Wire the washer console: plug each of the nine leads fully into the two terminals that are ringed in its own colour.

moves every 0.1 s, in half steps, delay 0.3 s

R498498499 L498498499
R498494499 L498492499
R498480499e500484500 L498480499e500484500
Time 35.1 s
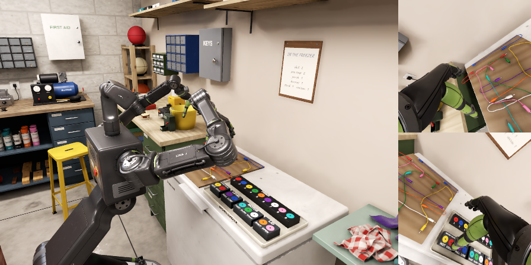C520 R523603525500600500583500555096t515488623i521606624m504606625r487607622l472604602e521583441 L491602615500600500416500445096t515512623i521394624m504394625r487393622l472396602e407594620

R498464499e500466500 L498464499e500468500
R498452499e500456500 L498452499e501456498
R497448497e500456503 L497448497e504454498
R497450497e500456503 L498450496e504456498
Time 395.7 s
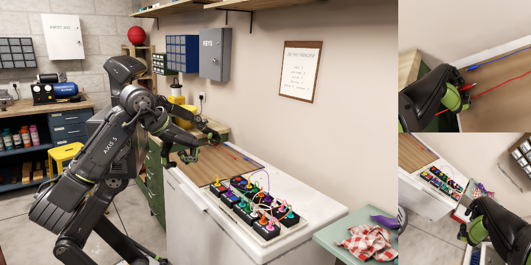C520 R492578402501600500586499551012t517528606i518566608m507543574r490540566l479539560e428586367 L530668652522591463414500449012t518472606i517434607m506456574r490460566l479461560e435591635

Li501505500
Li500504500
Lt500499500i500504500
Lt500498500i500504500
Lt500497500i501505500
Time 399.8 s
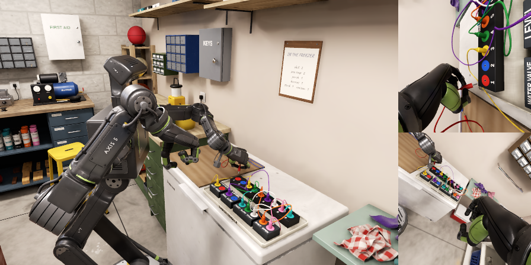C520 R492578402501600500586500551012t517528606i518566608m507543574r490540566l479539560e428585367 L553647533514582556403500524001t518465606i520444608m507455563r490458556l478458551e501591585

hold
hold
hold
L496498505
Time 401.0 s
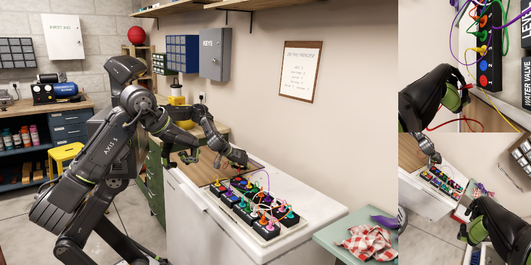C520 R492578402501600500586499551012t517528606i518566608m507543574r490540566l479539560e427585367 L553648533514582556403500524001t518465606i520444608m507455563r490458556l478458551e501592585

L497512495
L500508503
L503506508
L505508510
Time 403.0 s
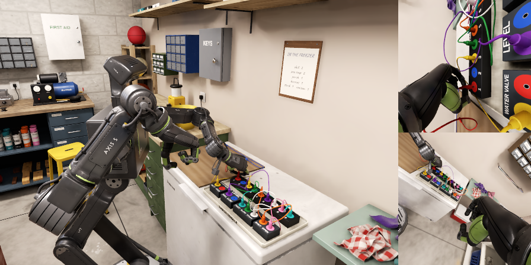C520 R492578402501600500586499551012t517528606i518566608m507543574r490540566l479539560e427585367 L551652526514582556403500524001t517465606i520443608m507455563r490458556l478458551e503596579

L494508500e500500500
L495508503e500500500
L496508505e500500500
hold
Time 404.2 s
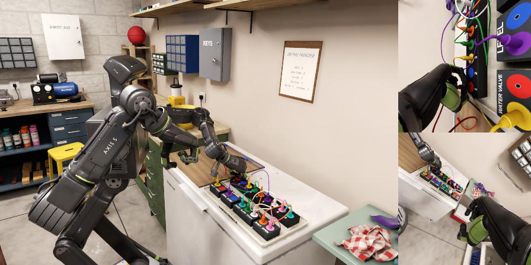C520 R492578402501600500586499551012t517528606i518566608m507543574r490540566l479539560e427585367 L550654525514582555403500525000t517460604i523451605m507455563r490457556l478458551e503596578

L502488507485500505500t501508502i498488502m500501509r500502508l501503508
L502482510474500506500t500508502m500500506
L504476511469500508500t500505501i498493501m500500502r500501503
L502476510472500508500m500500502r500500502l500500502
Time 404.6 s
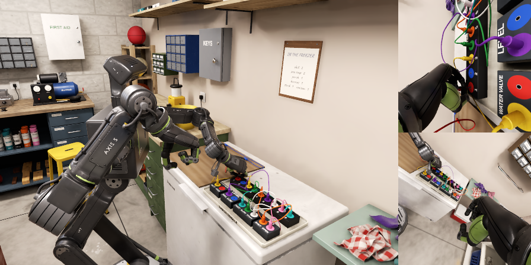C520 R493578402501600500586500551012t517528606i518566608m507543574r490540566l479539560e428585367 L551654525513584553403500525000t517462605i520447606m507456567r490459560l478459553e503596579

L500482506483500504500r500500502
Li500501500r500500501
Li500501500m500500502
hold
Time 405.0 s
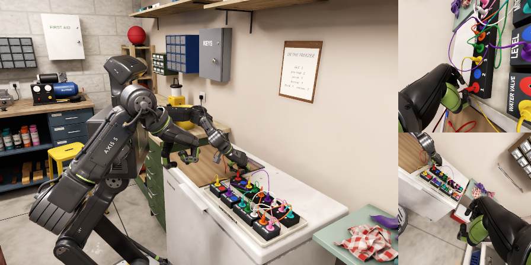C520 R492578402501600500586499551012t517528606i518566608m507543574r490540566l479539560e427585367 L551650526509593535403500525006t517468606i518437608m507456572r490459565l479461559e499595588

hold
hold
hold
hold
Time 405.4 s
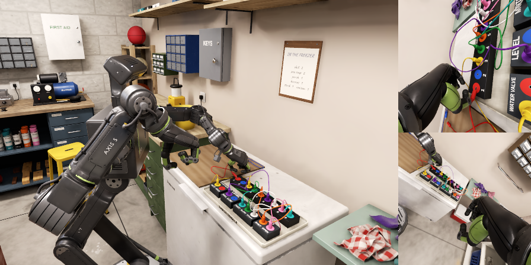C520 R492578402501600500586499551012t517528606i518566608m507543574r490540566l479539560e427585367 L551650526508593535403499525006t517468606i518438608m507456574r490459566l479461560e499595589

hold
hold
hold
hold
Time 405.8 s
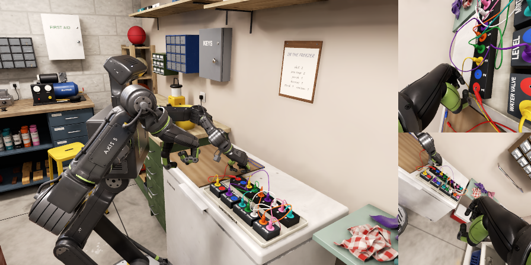C520 R492578402501600500586499551012t517528606i518566608m507543574r490540566l479539560e427585367 L551650526508593535403499525006t517468606i518438608m507456575r490460566l479461560e499595589

hold
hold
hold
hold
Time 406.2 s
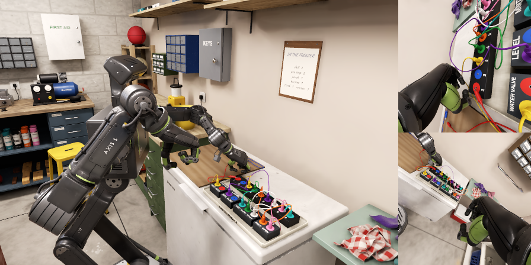C520 R492578402501600500586499551012t517528606i518566608m507543574r490540566l479539560e427585367 L551650526508593535403499525006t517468606i518438608m507456575r490460566l479461560e499595589

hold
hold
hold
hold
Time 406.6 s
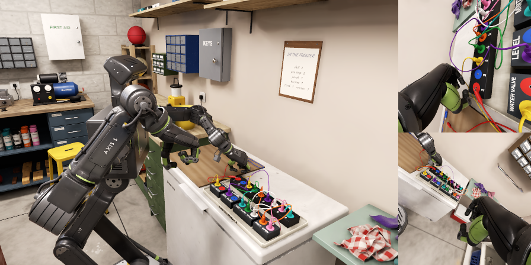C520 R492578402501600500586499551012t517528606i518566608m507543574r490540566l479539560e427585367 L551650526508593535403499525006t517468606i518438608m507456575r490460566l479461560e499595589

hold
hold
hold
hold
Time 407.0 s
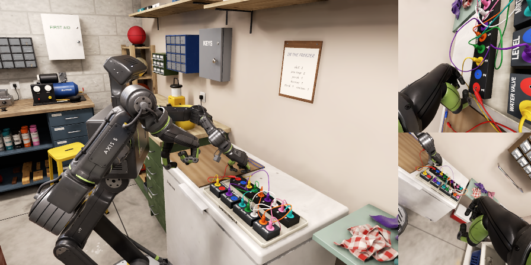C520 R492578402501600500586499551012t517528606i518566608m507543574r490540566l479539560e427585367 L551650526508593535403499525006t517468606i518438608m507456575r490460566l479461560e499595589

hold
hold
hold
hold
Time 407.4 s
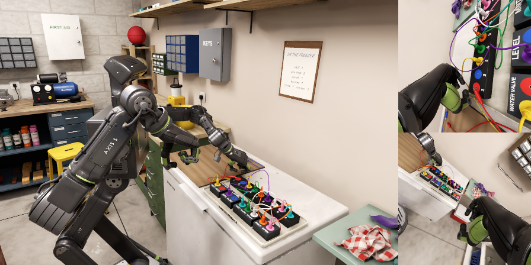C520 R492578402501600500586499551012t517528606i518566608m507543574r490540566l479539560e427585367 L551650526508593535403499525006t517468606i518438608m507456575r490460566l479461560e499595589

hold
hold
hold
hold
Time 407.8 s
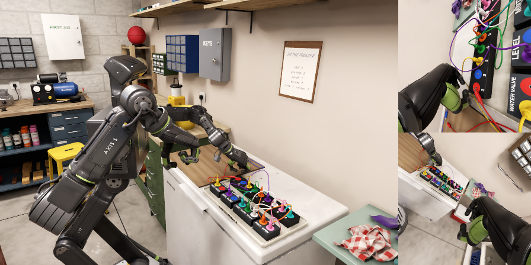C520 R492578402501600500586499551012t517528606i518566608m507543574r490540566l479539560e427585367 L551650526508593535403499525006t517468606i518438608m507456575r490460566l479461560e499595589

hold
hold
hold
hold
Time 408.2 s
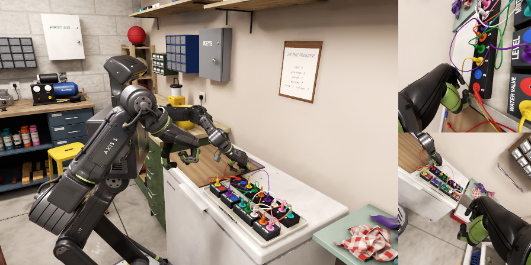C520 R492578402501600500586499551012t517528606i518566608m507543574r490540566l479539560e427585367 L551650526508593535403499525006t517468606i518438608m507456575r490460566l479461560e499595589

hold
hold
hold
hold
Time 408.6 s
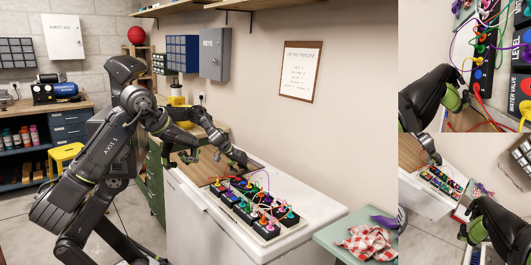C520 R492578402501600500586499551012t517528606i518566608m507543574r490540566l479539560e427585367 L551650526508593535403499525006t517468606i518438608m507456575r490460566l479461560e499595589

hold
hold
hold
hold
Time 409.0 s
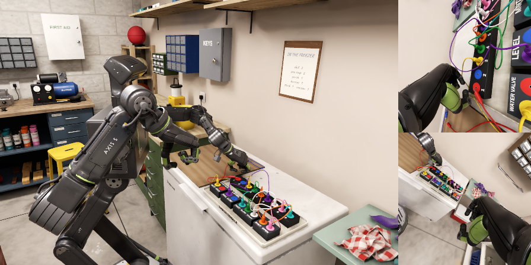C520 R492578402501600500586499551012t517528606i518566608m507543574r490540566l479539560e427585367 L551650526508593535403499525006t517468606i518438608m507456575r490460566l479461560e499595589

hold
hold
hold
L499486502499494502500t500502500i500497500
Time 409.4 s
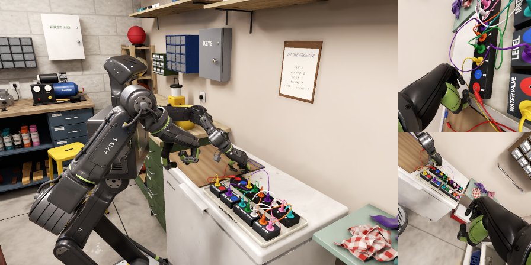C520 R492578402501600500586499551012t517528606i518566608m507543574r490540566l479539560e427585367 L551650526508593535403499525006t517468606i518438608m507456575r490460566l479461560e499595589

L499476502495488503500t500504500
L497476503490478505500i500497500
L495484506486470507500e504496493
L492492506485466508500e504498493
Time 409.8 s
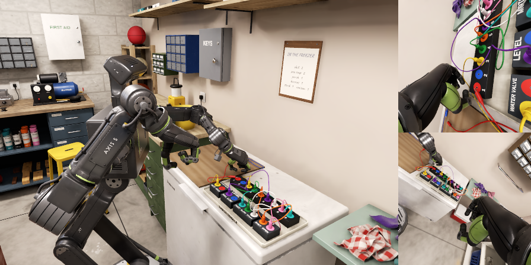C520 R492578402501600500586500551012t517528606i518566608m507543574r490540566l479539560e427585367 L551648526507594534402499522008t517469606i518437608m507456575r490460566l479461560e499595589

L491494508486466507500
L489496509485466505500
L489496509485466505500
L489496509485466505500
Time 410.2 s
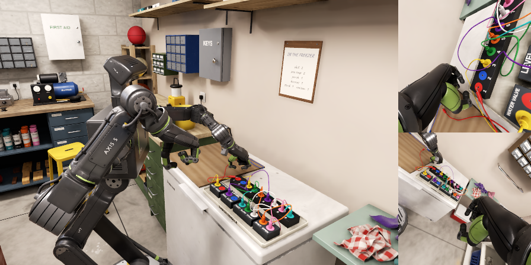C520 R492578402501600500586500551012t517528606i518566608m507543574r490540566l479539560e427585367 L550645527495597525400495500011t518472606i518435608m507456575r490460566l479461560e500594587

L489494506485466505500
L488496508485466505500
L488498508483468504500
L488498508483468501500
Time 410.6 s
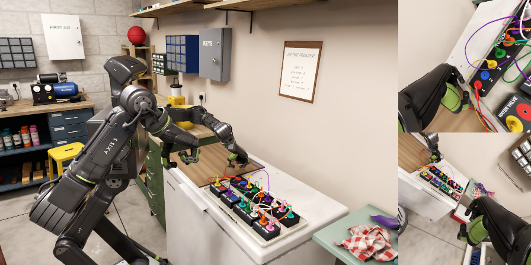C520 R492578402501600500586499551012t517528606i518566608m507543574r490540566l479539560e428585367 L548645527486598511404489475011t518472606i518435608m507456575r490460566l479461560e500596588

L488498508484466500500e495506509
L488498508484466500500
L488500508484466497500
L488502508484466497500
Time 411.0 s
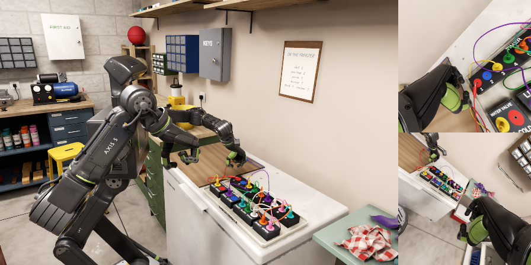C520 R492578402501600500586499551012t517528606i518566608m507543574r490540566l479539560e428585367 L545645528483598494413482454011t518472606i518435608m507456575r490460566l479461560e498599589

L488502508484468497500
L488502505484468497500
L486504507484466497500
L488502508484466494500
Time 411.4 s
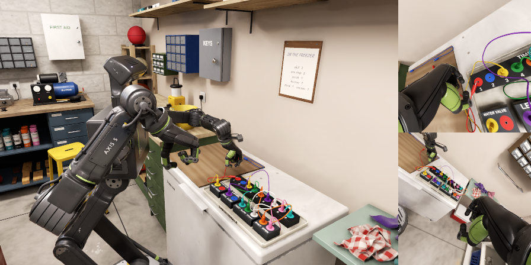C520 R492578402501600500586499551012t517528606i518566608m507543574r490540566l479539560e428586367 L543645529488597478427477435011t518472606i518435608m507456575r490460566l479461560e497602591

L488502508485466493500
L488504505487466491500
L489504504487466491500e491512508
L492506503487468491500
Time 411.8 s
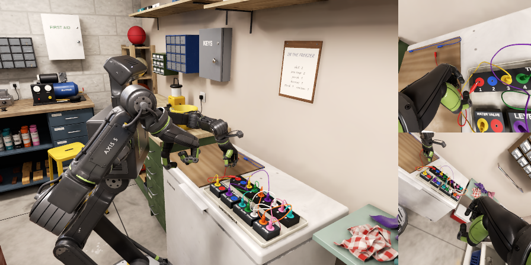C520 R492578402501600500586499551012t517528606i518566608m507543574r490540566l479539560e428586367 L541646529499594465445471422011t518472606i518435608m507456575r490460566l479461560e494606594

L495508503488468490500
L494512500488466490500
L497512500488466490500
L496512502491472489500
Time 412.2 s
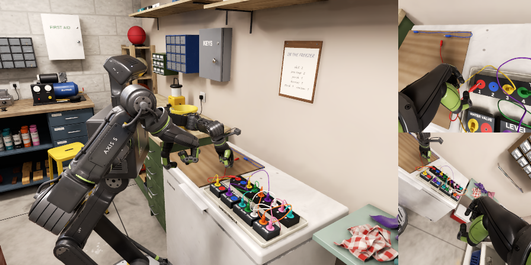C520 R492578402501600500586499551012t517528606i518566608m507543574r490540566l479539560e427585367 L540647530515589458464465414011t518472606i518435608m507456575r490460566l479461560e492609596

L496512502492480491500
L496514502495488496500
L499514502498496499500
L499508502
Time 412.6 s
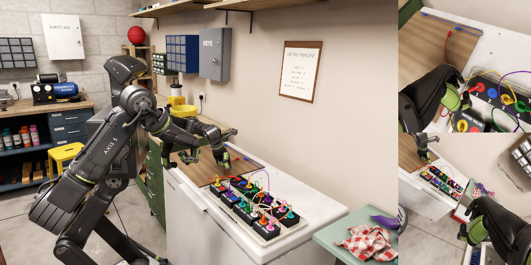C520 R492578402501600500586500551012t517528606i518566608m507543574r490540566l479539560e427585367 L540650529532584456481460410011t518472606i518435608m507456575r490460566l479461560e490614595

hold
hold
L499500502
L500502500
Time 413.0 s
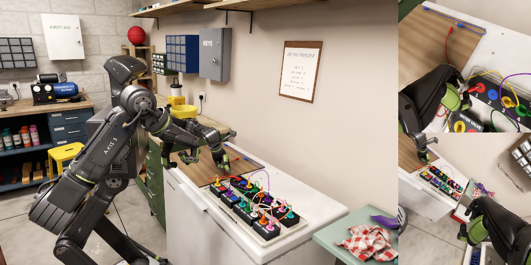C520 R492578402501600500586499551012t517528606i518566608m507543574r490540566l479539560e427585367 L541653529535583456484459410011t518472606i518435608m507456575r490460566l479461560e489616595

L501506498
L501508498
L500508497
L500508497
